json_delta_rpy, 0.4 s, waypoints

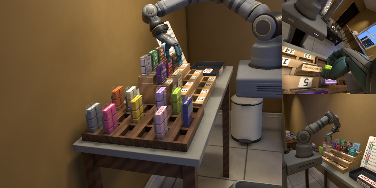R 425 123 989, -2 -1 -100, -85 53 1, 33, tips 12 17 104, 17 62 105, 4 62 106. Base. Camera 128 1277 1259, 35 -88 -32, -94 -33 -10

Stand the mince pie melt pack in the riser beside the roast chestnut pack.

{"arm": {"position": {"x": 14.2, "y": 35.3, "z": 12.3}, "rotation": {"roll": 0.3, "pitch": -0.3, "yaw": -38.0}, "thumb": {"thumb_x": 0.2, "thumb_y": 0.4, "thumb_z": 0.0}, "index": {"index_x": 0.0, "index_y": 0.1, "index_z": 0.0}, "middle": {"middle_x": 0.0, "middle_y": 0.1, "middle_z": 0.0}}, "base": {"forward": 0.0, "left": 0.2, "turn_left": 0.0}}
